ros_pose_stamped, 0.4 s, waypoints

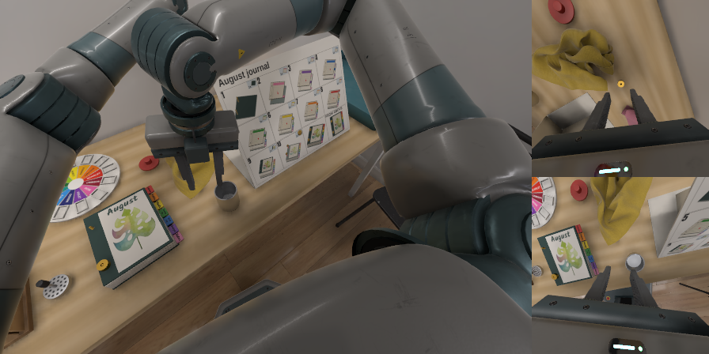R 402 -31 142, 10 10 -99, -19 -97 -12, 46. L 722 -118 107, -1 -8 -100, 98 -18 1, 46. Base. Head -27 54. Camera 121 -34 503, 52 -26 -81, -45 -89 0
right_pose: {position: {x: 0.4016, y: -0.0306, z: 0.1422}, orientation: {x: -0.992, y: 0.101, z: -0.045, w: 0.054}}
right_gripper: {position: 0.0455}
left_pose: {position: {x: 0.7218, y: -0.1178, z: 0.1071}, orientation: {x: 0.769, y: 0.638, z: -0.029, w: 0.030}}
left_gripper: {position: 0.0460}
base: {forward: 0.0000, left: 0.0000, turn_left: 0.000}
head: {pan: -0.466, tilt: 0.943}

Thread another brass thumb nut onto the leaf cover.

right_pose: {position: {x: 0.4017, y: -0.0307, z: 0.1421}, orientation: {x: -0.992, y: 0.101, z: -0.045, w: 0.055}}
left_pose: {position: {x: 0.7237, y: -0.1220, z: 0.0144}, orientation: {x: 0.754, y: 0.657, z: 0.000, w: -0.001}}
